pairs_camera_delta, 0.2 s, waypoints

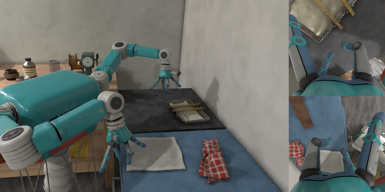R -69 221 868, 19 95 27, -65 -8 76, 31, tips 0 -22 123, 93 0 111, 0 22 123, -93 0 111. L 130 -42 1552, 1 96 26, 27 25 -93, 29, tips 0 21 123, 96 0 108, 0 -21 123, -94 0 111. Base. Camera 698, 3 -92 -39

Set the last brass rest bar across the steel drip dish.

done
